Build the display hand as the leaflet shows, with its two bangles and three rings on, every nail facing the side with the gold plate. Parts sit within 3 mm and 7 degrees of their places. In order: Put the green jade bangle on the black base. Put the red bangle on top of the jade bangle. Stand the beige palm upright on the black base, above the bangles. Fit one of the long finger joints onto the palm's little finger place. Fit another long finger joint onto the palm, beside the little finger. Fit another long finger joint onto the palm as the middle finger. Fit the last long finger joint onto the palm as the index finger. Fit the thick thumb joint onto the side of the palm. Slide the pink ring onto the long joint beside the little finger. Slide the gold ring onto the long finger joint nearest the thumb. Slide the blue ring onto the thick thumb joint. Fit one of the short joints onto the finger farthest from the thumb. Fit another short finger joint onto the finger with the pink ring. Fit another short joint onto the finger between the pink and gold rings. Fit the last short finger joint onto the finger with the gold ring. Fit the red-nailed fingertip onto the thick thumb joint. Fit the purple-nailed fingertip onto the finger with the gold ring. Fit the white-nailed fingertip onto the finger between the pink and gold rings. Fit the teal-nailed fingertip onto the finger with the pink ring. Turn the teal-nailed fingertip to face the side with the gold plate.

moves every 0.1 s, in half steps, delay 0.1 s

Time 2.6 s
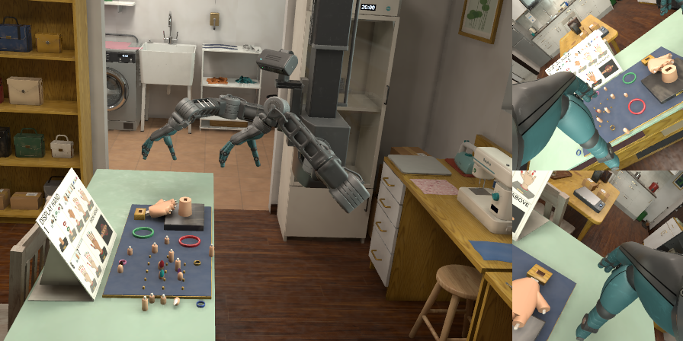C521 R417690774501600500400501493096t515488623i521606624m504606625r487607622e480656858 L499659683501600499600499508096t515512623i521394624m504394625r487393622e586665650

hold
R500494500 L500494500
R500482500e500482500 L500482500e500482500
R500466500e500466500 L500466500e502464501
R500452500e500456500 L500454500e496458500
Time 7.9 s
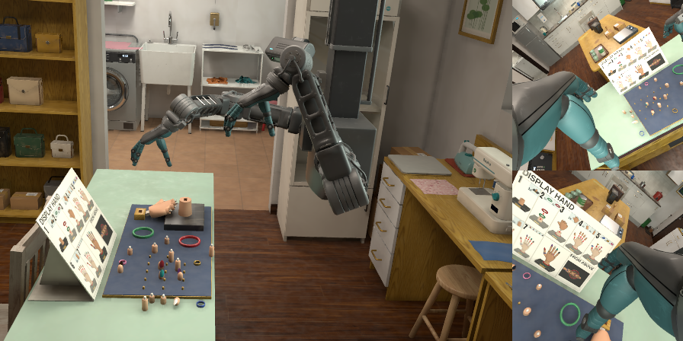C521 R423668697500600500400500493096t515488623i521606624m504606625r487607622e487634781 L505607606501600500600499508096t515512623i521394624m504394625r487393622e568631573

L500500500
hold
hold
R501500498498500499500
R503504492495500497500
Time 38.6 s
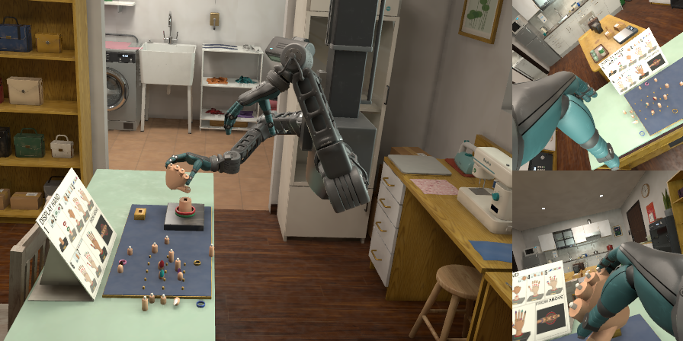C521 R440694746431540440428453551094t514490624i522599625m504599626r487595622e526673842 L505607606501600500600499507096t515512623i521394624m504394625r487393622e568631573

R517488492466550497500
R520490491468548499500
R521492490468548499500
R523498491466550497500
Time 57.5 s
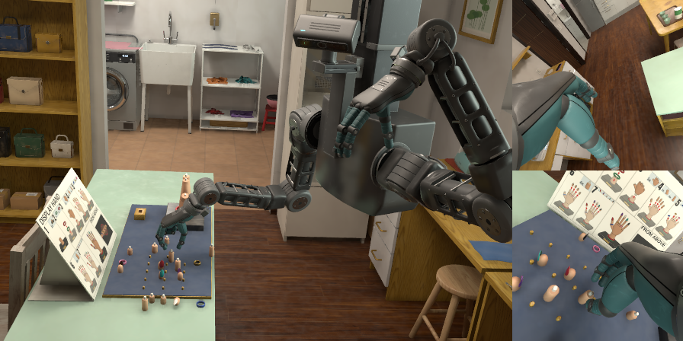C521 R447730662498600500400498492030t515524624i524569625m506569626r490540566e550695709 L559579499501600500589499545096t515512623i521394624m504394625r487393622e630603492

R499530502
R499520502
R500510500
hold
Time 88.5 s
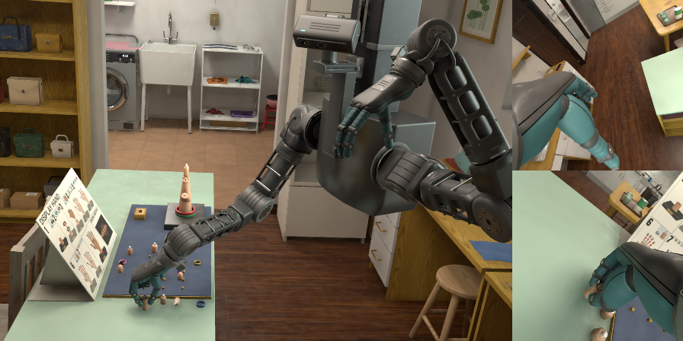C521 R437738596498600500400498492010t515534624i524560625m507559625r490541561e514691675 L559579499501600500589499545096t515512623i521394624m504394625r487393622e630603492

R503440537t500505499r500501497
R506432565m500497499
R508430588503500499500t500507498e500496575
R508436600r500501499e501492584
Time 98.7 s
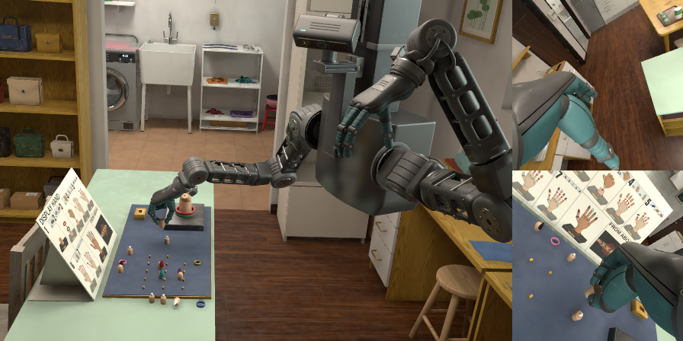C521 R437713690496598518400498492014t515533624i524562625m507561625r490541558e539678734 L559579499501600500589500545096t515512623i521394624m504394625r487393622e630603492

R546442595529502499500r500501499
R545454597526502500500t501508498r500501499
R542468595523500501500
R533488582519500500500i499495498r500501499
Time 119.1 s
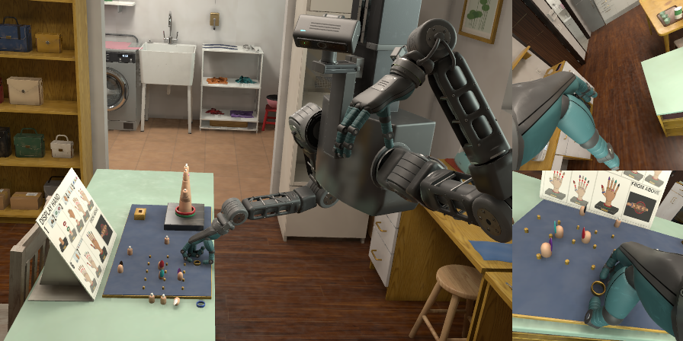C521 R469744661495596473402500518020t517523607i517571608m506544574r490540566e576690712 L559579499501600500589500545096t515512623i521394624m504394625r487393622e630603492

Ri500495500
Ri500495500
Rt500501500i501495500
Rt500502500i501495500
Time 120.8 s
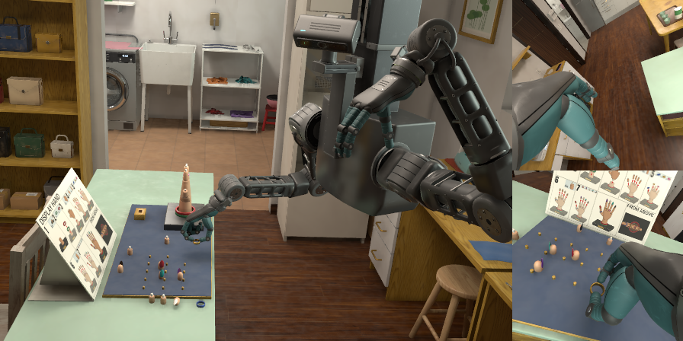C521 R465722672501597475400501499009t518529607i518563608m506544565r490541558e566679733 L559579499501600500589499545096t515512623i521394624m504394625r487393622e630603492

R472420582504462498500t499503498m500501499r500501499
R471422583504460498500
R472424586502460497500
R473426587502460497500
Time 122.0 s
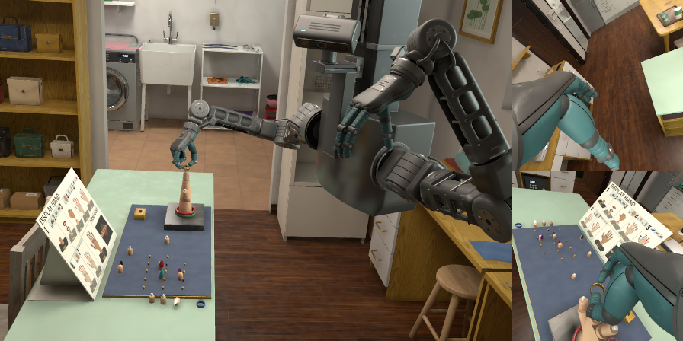C521 R448683731519598491431506428010t518529607i518563608m506545564r490542557e541651754 L559579499501600500589499545096t515512623i521394624m504394625r487393622e630603492

R498522511
hold
hold
hold
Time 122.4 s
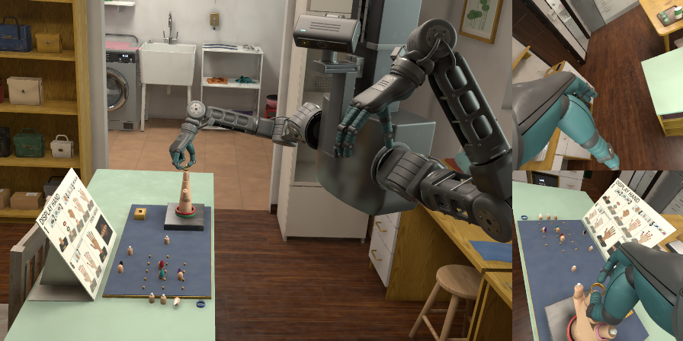C521 R448686733519598492433507426010t518529607i518563608m506545564r490542557e541650754 L559579499501600500589500545096t515512623i521394624m504394625r487393622e630603492

R500502500497500493500
R500504500495500490500
R499502502493502489500
R501504503493502489500
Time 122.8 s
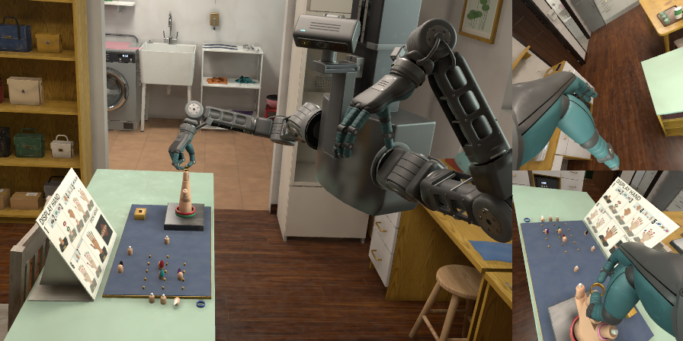C521 R448686733525596489433509426010t518529607i518563608m506545564r490542557e538649754 L559579499501600500589500545096t515512623i521394624m504394625r487393622e630603492

R500504500
R498506499
R500508500
R501512503
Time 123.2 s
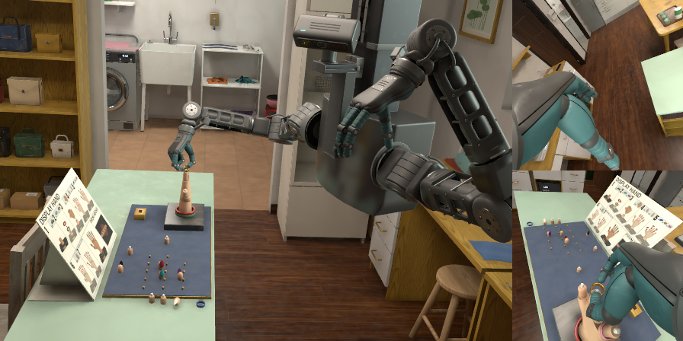C521 R448688733528595487433509426010t518529607i518563608m506545564r490542557e537649754 L559579499501600500589499545096t515512623i521394624m504394625r487393622e630603492

R501518503
R499522502
R501526503
R501526503
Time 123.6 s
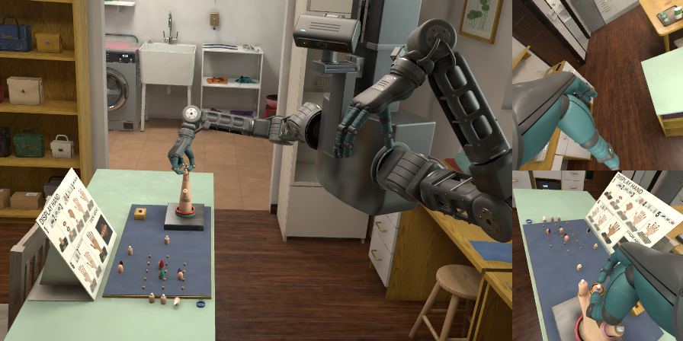C521 R448692734528595487433509426010t518529607i518563608m506545564r490542557e537650754 L559579499501600500589500545096t515512623i521394624m504394625r487393622e630603492

R499526502
R499524502
R499516502
R499510502
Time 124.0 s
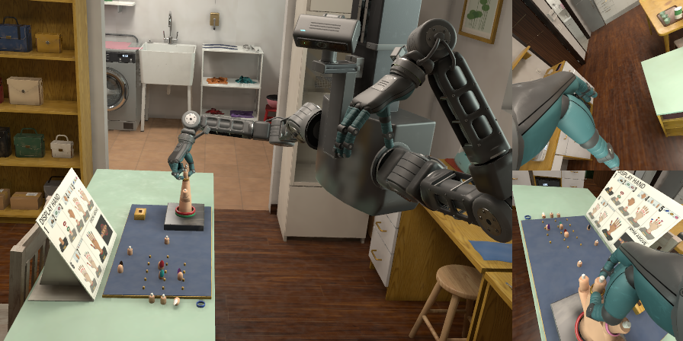C521 R448697734528595487433509426010t518529607i518563608m506545564r490542557e537651753 L559579499501600500589499545096t515512623i521394624m504394625r487393622e630603492

R500504500
hold
hold
hold
Rt499501499i500497499
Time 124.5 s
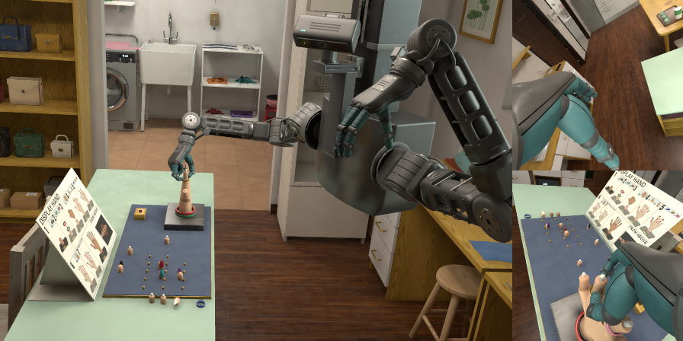C521 R448698734527595487433509426010t518529607i518563608m506545564r490542557e537651753 L559579499501600500589500545096t515512623i521394624m504394625r487393622e630603492

R500498500t500501500i500499500
Rt500498500i500502500
R500496500t500495500i500505500
R500488500t499491500i499511499m500499503r500499502e500490504
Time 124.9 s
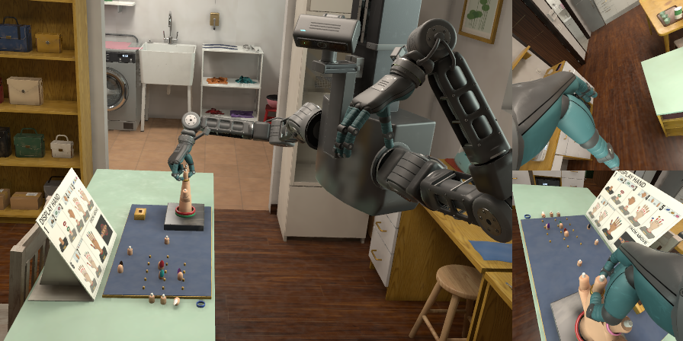C521 R448697734527595487433509426013t518527607i518565608m506545564r490542557e537651753 L559579499501600500589499545096t515512623i521394624m504394625r487393622e630603492

R499476497t499493501m500499505r500499505
R499454494500498500500t499496499m500500506r500499506
R502438485500494500500t500499499m500500506r500499505
R510454447497484501500t500500499m500500505r500499504
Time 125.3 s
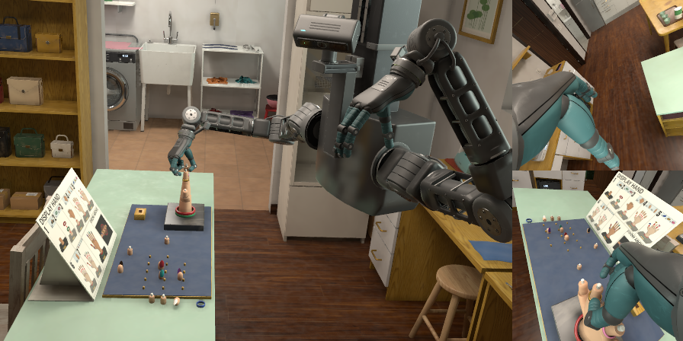C521 R448688733527595487434509425024t517520607i517574608m506544571r490540563e537649754 L559579499501600500589500545096t515512623i521394624m504394625r487393622e630603492

R520484409497472501500e494496501
R525520390497466501500e488496500
R524548392497464501500e481498497
R521564395496462500500e473496495
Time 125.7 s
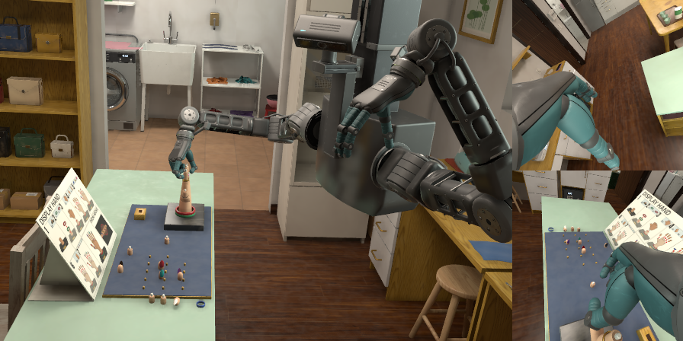C521 R454692709530595494457508410024t517520606i517574608m506544574r490540566e535648754 L559579499501600500589499545096t515512623i521394624m504394625r487393622e630603492

R521572400494460501500e462492493
R520576401496458502500
R520576404496458502500
R518568412496462502500
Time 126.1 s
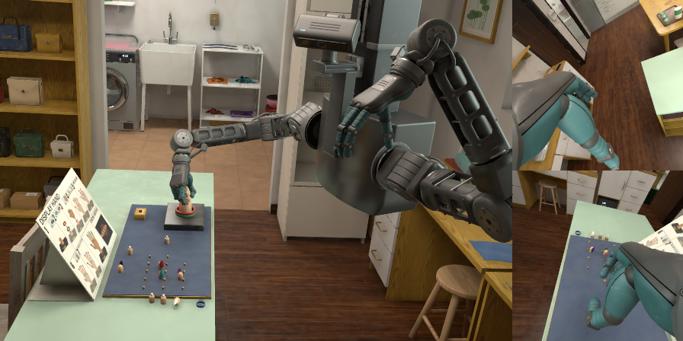C521 R458706691530595500483505402024t517520606i517574608m506544574r490540566e524645752 L559579499501600500589499545096t515512623i521394624m504394625r487393622e630603492

R517562425496464502500
R517558425496462502500e465566454
R519560410496456502500e471600434
R522558391495450504500
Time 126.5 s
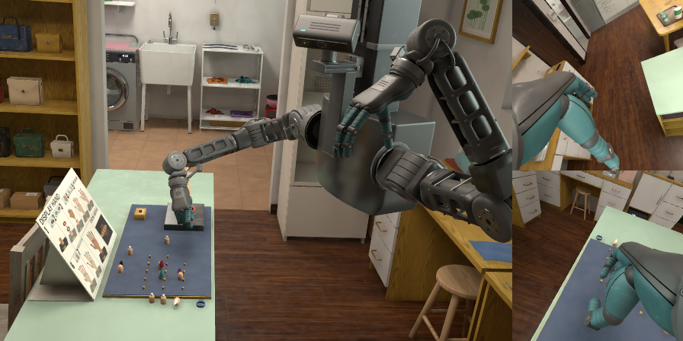C521 R463721670528596507517503401024t517520606i517574608m506544574r490540566e515657742 L559579499501600500589499545096t515512623i521394624m504394625r487393622e630603492

R522548386495446504500
R524536387496444502500
R524524387496442502500e449546401
R525516386495442504500e449534397
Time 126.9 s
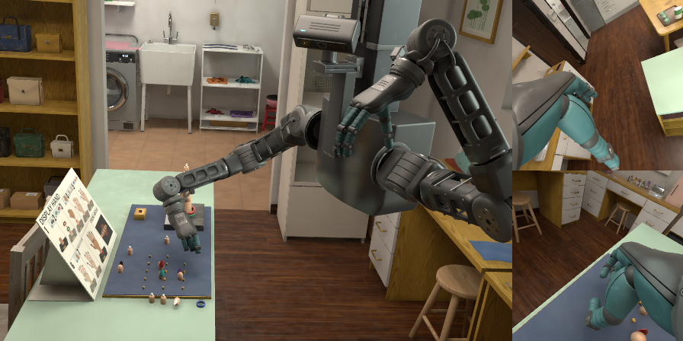C521 R468729646521597515556500417024t517520606i517574608m506544574r490540566e505671721 L559579499501600500589499545096t515512623i521394624m504394625r487393622e630603492

R526508384496442502500e455528391
R528506381496444502500
R527510380496446502500
R525522386496450502500
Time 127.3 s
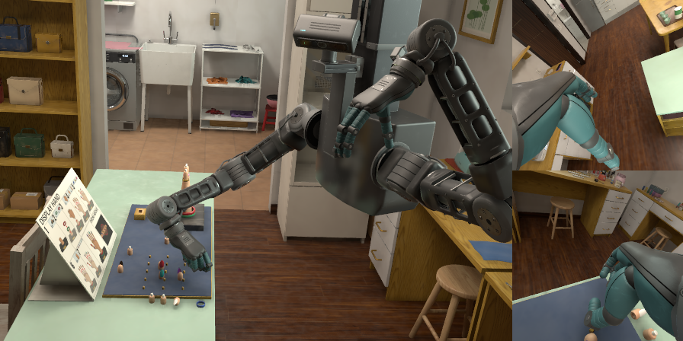C521 R473731620512597519585499448024t517520606i517574608m506544574r490540566e496676696 L559579499501600500589499545096t515512623i521394624m504394625r487393622e630603492

R524540399496456502500
R520550420496466502500
R514548452497478501500
R506536480499488502500
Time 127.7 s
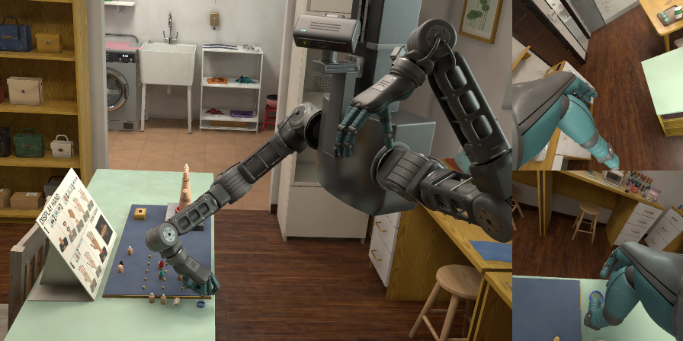C521 R477740606508598520594499467024t517520606i517574608m506544574r490540566e495677675 L559579499501600500589499545096t515512623i521394624m504394625r487393622e630603492

hold
R500504500
hold
hold
hold
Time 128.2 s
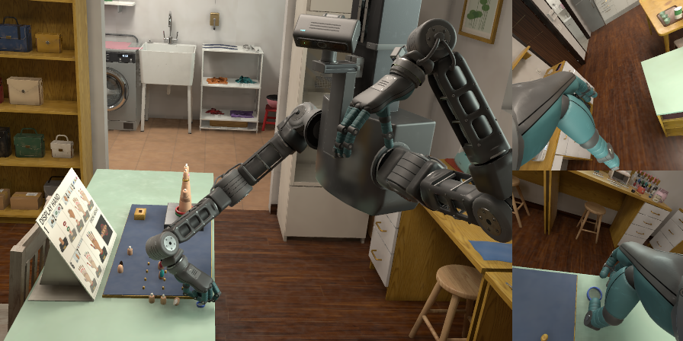C521 R477742606506598520595500469024t517520606i517574608m506544574r490540566e495677673 L559579499501600500589499545096t515512623i521394624m504394625r487393622e630603492

hold
Re508508495
Re519518488
R501500498e527522484
R500500500e528522482
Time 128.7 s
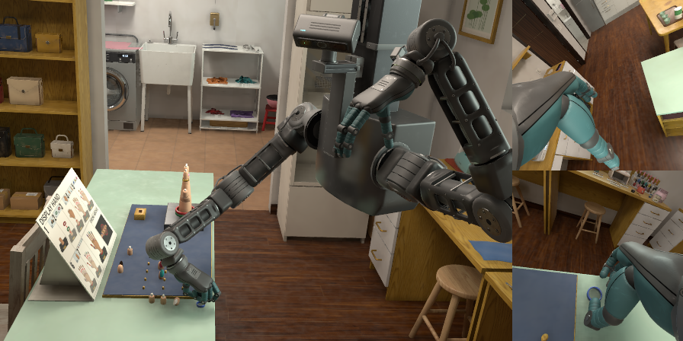C521 R477742606507598519595500469024t517520606i517574608m506544574r490540566e499680671 L559579499501600500589499545096t515512623i521394624m504394625r487393622e630603492

Re529522480
hold
R500500500e510508492
hold
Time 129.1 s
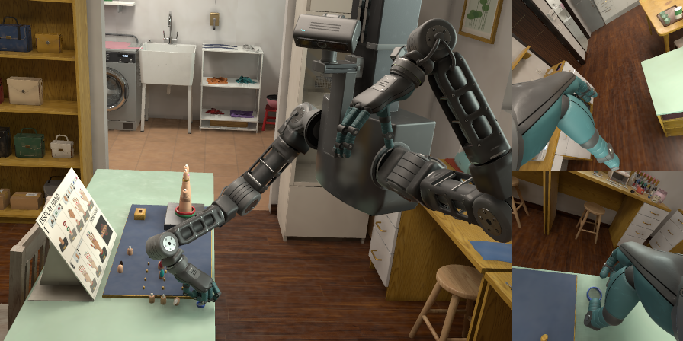C521 R477742606507598519595500469024t517520606i517574608m506544574r490540566e503683669 L559579499501600500589499545096t515512623i521394624m504394625r487393622e630603492

hold
hold
R498514499e493494500
R497526501e487490501
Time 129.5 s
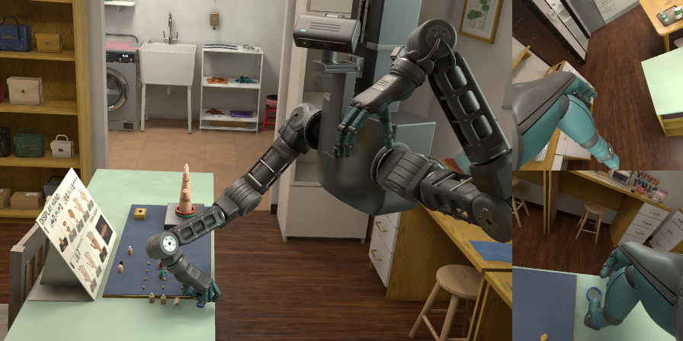C521 R477743606506598519595500469024t517520606i517574608m506544574r490540566e503683668 L559579499501600500589499545096t515512623i521394624m504394625r487393622e630603492

R499524502e487490501
R500518500e490494501
hold
hold
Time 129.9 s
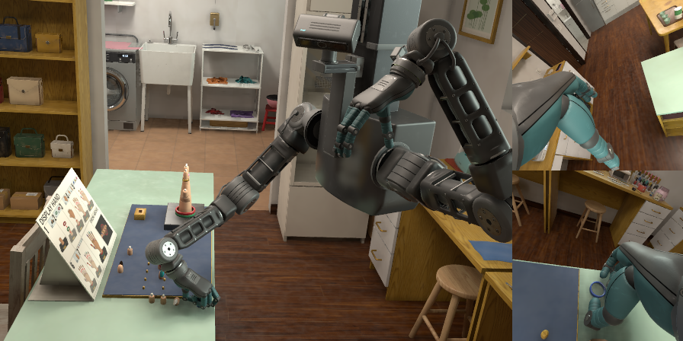C521 R477747606506598520595500469024t517520606i517574608m506544574r490540566e501681668 L559579499501600500589499545096t515512623i521394624m504394625r487393622e630603492

hold
hold
Rt500505500i500495500
hold
Ri500495500
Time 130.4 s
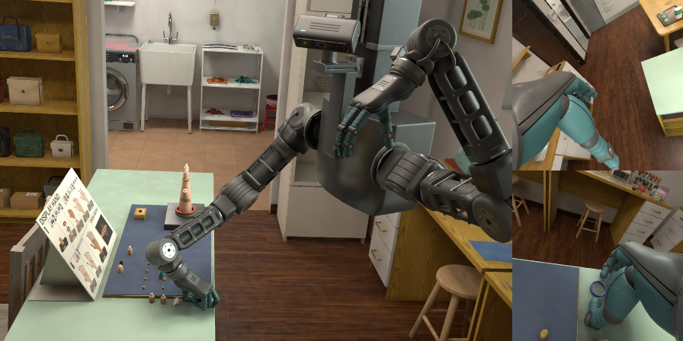C521 R477747606506598520595500469020t517522606i517571608m506544574r490540566e501681669 L559579499501600500589500545096t515512623i521394624m504394625r487393622e630603492

Rt501502500i501495500
Ri501495500
Rt500502500i500495500
Rt500503500i500495500
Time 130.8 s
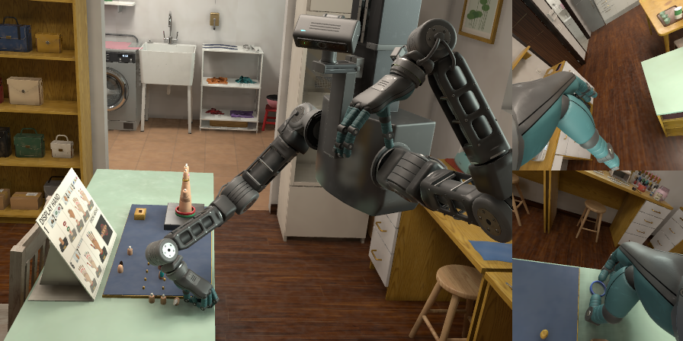C521 R477747606506598520595500469014t517526607i518565608m506544574r490540566e501681669 L559579499501600500589500545096t515512623i521394624m504394625r487393622e630603492

Rt500499500i500499500
Rt500502499i501498499m500500499r500501499
Rt500503498i501497498m500500497r500500497
R499500502t500505498i500496498
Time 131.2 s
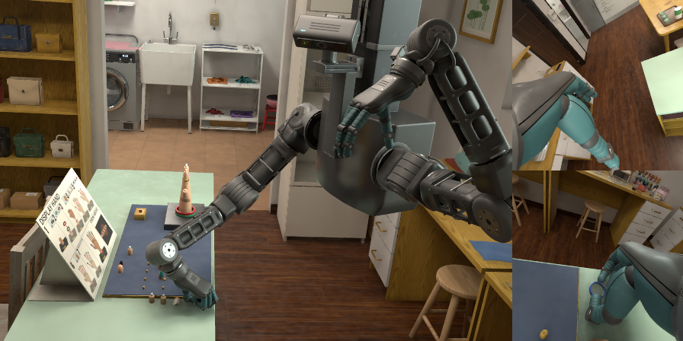C521 R477747606506598520595500469012t517527606i518564608m506544572r490540564e501681669 L559579499501600500589500545096t515512623i521394624m504394625r487393622e630603492

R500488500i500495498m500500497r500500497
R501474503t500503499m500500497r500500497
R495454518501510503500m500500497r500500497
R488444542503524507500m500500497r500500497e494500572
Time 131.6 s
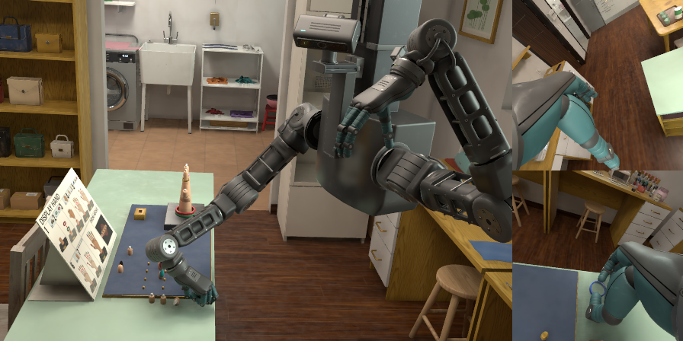C521 R476742607506598519594501466012t518528607i517565608m506544568r490540560e501682672 L559579499501600500589500545096t515512623i521394624m504394625r487393622e630603492

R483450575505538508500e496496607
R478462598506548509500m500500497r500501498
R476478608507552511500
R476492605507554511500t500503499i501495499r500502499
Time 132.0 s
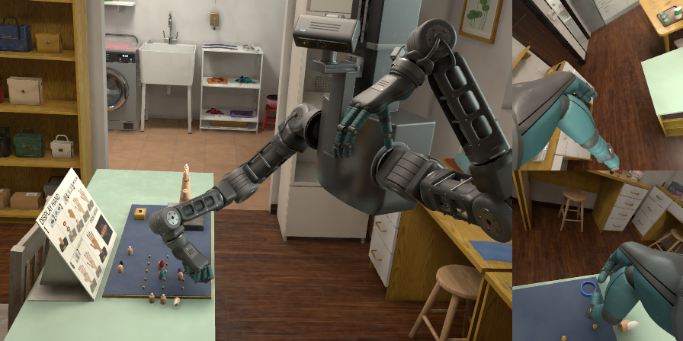C521 R472733626505598522578510438008t518530606i518560606m506544565r490541558e502681697 L559579499500600500589500545096t515512623i521394624m504394625r487393622e630603492

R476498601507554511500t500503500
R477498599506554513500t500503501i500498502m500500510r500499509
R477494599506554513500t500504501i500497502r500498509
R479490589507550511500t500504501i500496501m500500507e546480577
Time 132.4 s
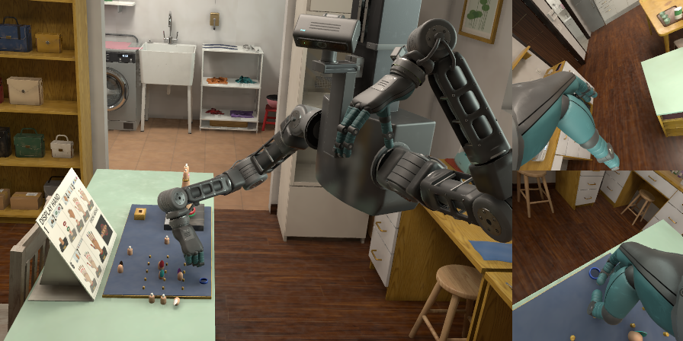C521 R466732648505597524545519413002t518533606i519557608m506543573r490540565e511677719 L559579499501600500589500545096t515512623i521394624m504394625r487393622e630603492

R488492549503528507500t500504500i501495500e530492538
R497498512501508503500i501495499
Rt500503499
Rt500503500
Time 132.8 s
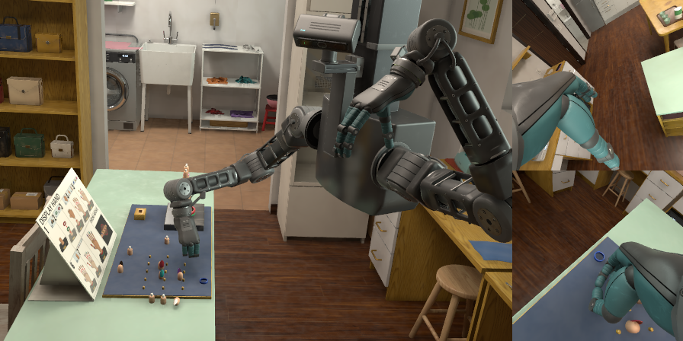C521 R465731654505597525533522408000t518537606i520552608m506543574r490540566e515676725 L559579499501600500589500545096t515512623i521394624m504394625r487393622e630603492

Rt500504500
R501492498498502499500t500491500i498514500
R504478493497508498500t498482499i497520500
R509470486494514498500t499485500i498516500
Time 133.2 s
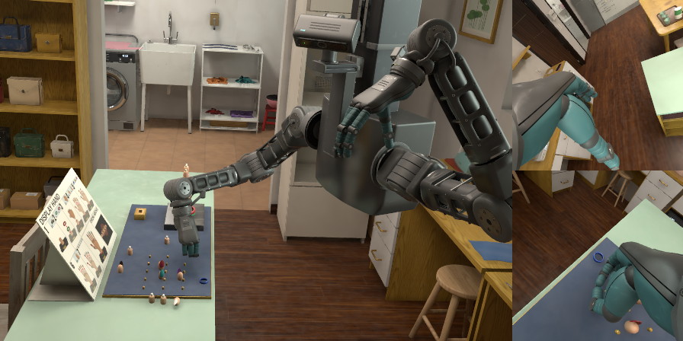C521 R465728653507597523529520407014t517526606i517567608m506543574r490540566e515676725 L559579499501600500589500545096t515512623i521394624m504394625r487393622e630603492

R513472475492518497500t500490502i499510500
R519484467493522496500t500496500
R520498461492524495500
R520508461489524495500
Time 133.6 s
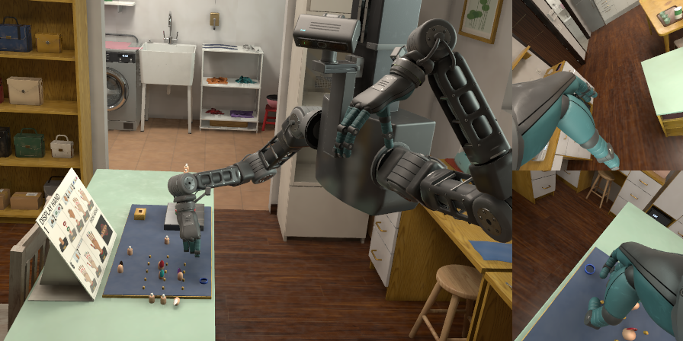C521 R469725645513598515514513402023t517520606i517574608m506543574r490540566e518678725 L559579499501600500589500545096t515512623i521394624m504394625r487393622e630603492

R521514463489524495500
R520520465490524496500
R518526469490524496500
R516532470490524496500
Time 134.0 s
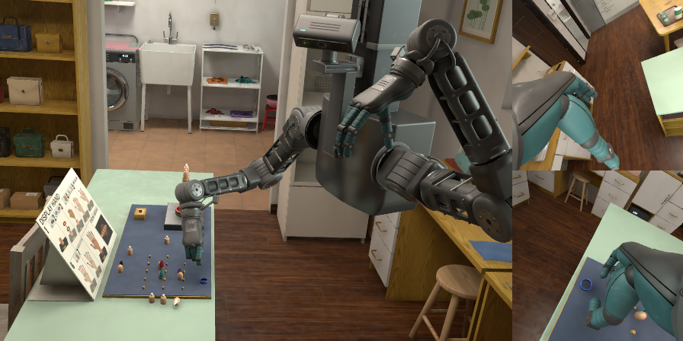C521 R473729639517598506499507400023t516520606i517574608m506543574r490540566e525682723 L559579499501600500589500545096t515512623i521394624m504394625r487393622e630603492

R515536476490522496500
R512538481492520497500
R506538490494516498500
R503530495494510498500
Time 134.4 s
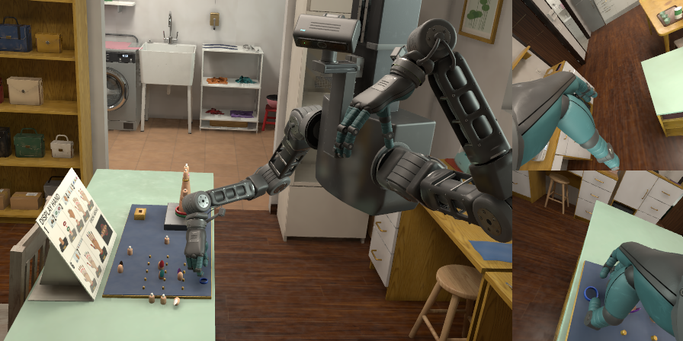C521 R476737634520598498484501401023t516520606i517574608m506543574r490540566e531686721 L559579499501600500589499545096t515512623i521394624m504394625r487393622e630603492

hold
R500504500
hold
hold
hold
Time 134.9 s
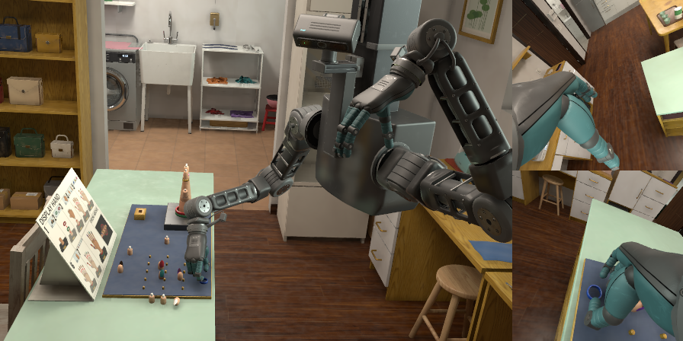C521 R476739634520598496482500402023t516520606i517574608m506543574r490540566e533686721 L559579499501600500589499545096t515512623i521394624m504394625r487393622e630603492

hold
R499498497
hold
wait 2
R500514500500502500500
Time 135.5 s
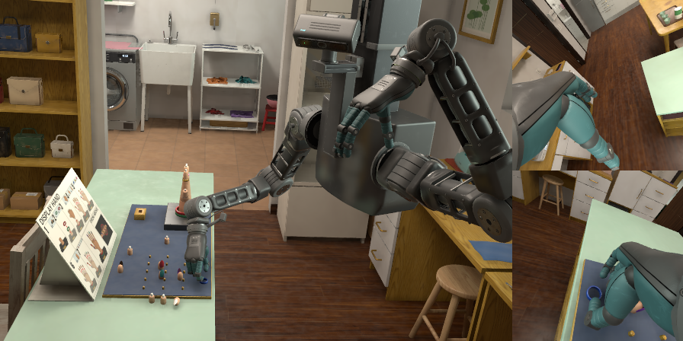C521 R476739634520598496482500402023t516520606i517574608m506543574r490540566e533686721 L559579499501600500589499545096t515512623i521394624m504394625r487393622e630603492

R498524499
R500526500
R500518500
R500510500
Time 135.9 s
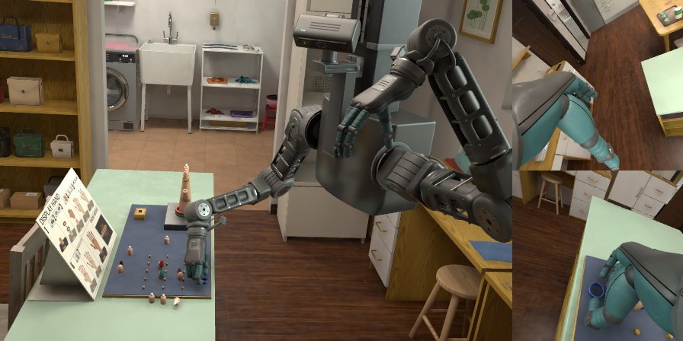C521 R476743634520598496481500402023t516520606i517574608m506543574r490540566e533687720 L559579499501600500589499545096t515512623i521394624m504394625r487393622e630603492

hold
hold
hold
Rt500505500i500495500
hold
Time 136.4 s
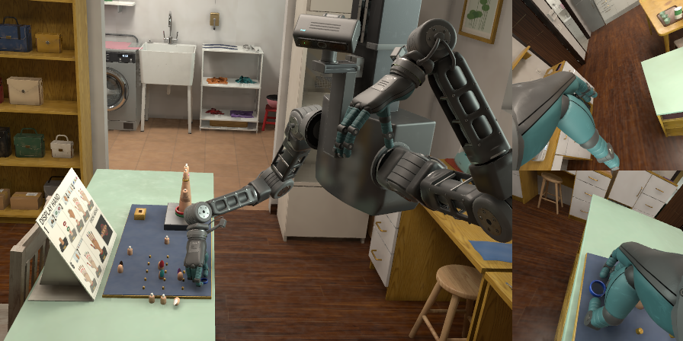C521 R476744634520598496481500402022t516521606i517572608m506543574r490540566e533687720 L559579499501600500589500545096t515512623i521394624m504394625r487393622e630603492

Rt501504500i501495500
Rt501502500i501495500
Ri501495500
Rt500502500i500495500
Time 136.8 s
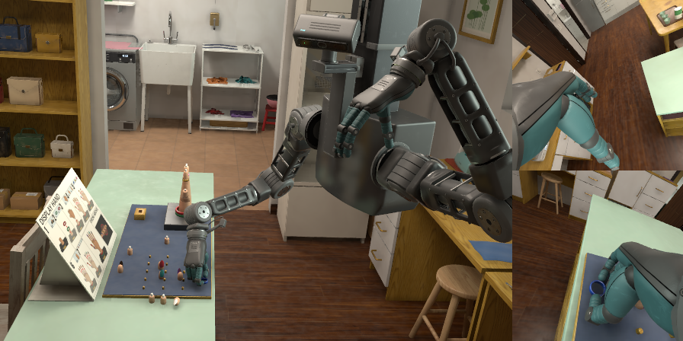C521 R476744634520598496481500402014t517526606i518565608m506543574r490540566e533687720 L559579499501600500589499545096t515512623i521394624m504394625r487393622e630603492

Rt500503500i500497500
Rt500501500i500498499r500500499
Rt500502499i501497498m500500497r500500497
hold
R500492500t500504498i501495498m500500497r500500497
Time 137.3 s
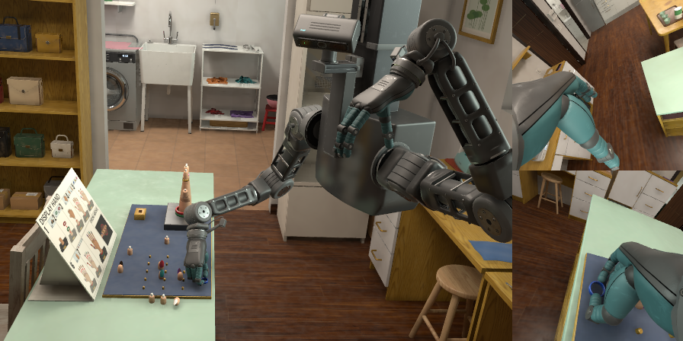C521 R476744634520598496481500402012t518527606i518564608m506544572r490540564e533687720 L559579499501600500589500545096t515512623i521394624m504394625r487393622e630603492

R502480501m500500497r500500497
R499460509502502501500t500503499m500500497r500500497e502494511
R492438523505506503500m500500497r500500497e502486523
R484422547510512504500e500474540
